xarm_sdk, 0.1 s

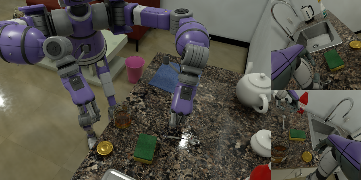R 553 -66 143, 0 0 -100, 97 26 0, 73, tips 15 3 125, 24 91 126, 6 90 125, -10 40 66. L 659 189 112, -8 -14 -99, -87 49 0, 12, tips 17 -27 107, 17 -65 108, 6 -43 74, -10 -40 66. Camera 1032 -70 694, -66 23 -71, 34 94 -1
right.set_servo_cartesian([553.2, -65.9, 143.2, 179.9, -0.1, 104.8])
right.set_gripper_position(643)
right.move_thumb(14.9, 3.0, 124.6)
right.move_index(23.8, 90.9, 125.7)
right.move_middle(6.5, 90.4, 125.0)
right.move_ring(-9.9, 40.4, 65.7)
left.set_servo_cartesian([658.5, 188.7, 112.3, 180.0, -9.1, -119.0])
left.set_gripper_position(106)
left.move_thumb(17.4, -27.2, 106.6)
left.move_index(17.5, -65.0, 107.7)
left.move_middle(6.1, -43.3, 74.5)
left.move_ring(-10.3, -40.4, 66.4)

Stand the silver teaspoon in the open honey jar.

right.set_servo_cartesian([553.2, -65.6, 143.3, 179.9, -0.1, 104.9])
right.set_gripper_position(646)
right.move_thumb(15.0, 2.8, 124.6)
right.move_index(23.8, 91.1, 125.7)
right.move_middle(6.4, 90.6, 125.0)
right.move_ring(-9.9, 40.5, 65.8)
left.set_servo_cartesian([661.4, 190.3, 67.9, 179.9, -3.2, -122.9])
left.set_gripper_position(88)
left.move_thumb(17.5, -28.6, 106.7)
left.move_index(17.6, -66.0, 107.5)
left.move_middle(6.1, -43.4, 73.4)
left.move_ring(-9.3, -40.4, 66.4)
